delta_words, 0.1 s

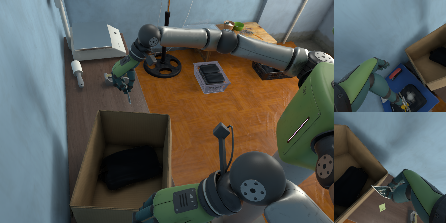R -98 601 634, 9 100 -3, -96 8 -28, 0, tips 15 38 125, 22 51 126, 4 52 126, -13 48 122, -28 49 109. L 48 483 148, 0 100 0, 100 0 9, 96, tips 15 12 123, 21 -106 124, 4 -106 125, -13 -107 122, -28 -104 102. Camera 925, 7 74 66, 100 -9 0

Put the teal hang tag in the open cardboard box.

R right 9 up 2 near 50 tipaway 1 ccw 2 tipright 2t501509497i499494498m500497499r500500500l500500500 L tipaway 0
